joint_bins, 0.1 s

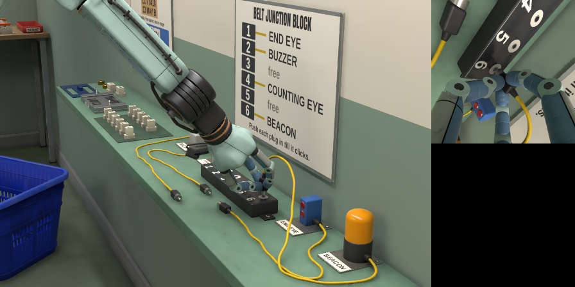R joints 22 39 91 75 20 -95, 651 -194 63, 63 6 -77, 77 10 63, 6, tips 0 -7 144, 12 6 146, -12 6 146. Torso joints 266. Base. Camera 36 -1196 509, 44 85 -30, 89 -46 0

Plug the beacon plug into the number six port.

128 129 128 130 128 125 23 128 128 128 128 128 128 128 128 128 128 128 128 128
